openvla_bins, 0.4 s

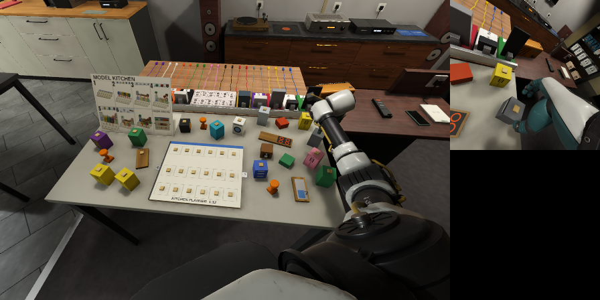R 438 -106 835, 0 64 77, 59 -62 51, 63, tips 15 8 124, 24 86 125, 6 87 125, -10 40 66, -21 39 60. Base. Head -24 50. Camera 695, 0 -64 -77

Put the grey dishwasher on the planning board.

128 131 132 128 129 128 172 128 126 128 128 129 128 128 128 128 128 128 128 128 128 128 128 128 128 128 128
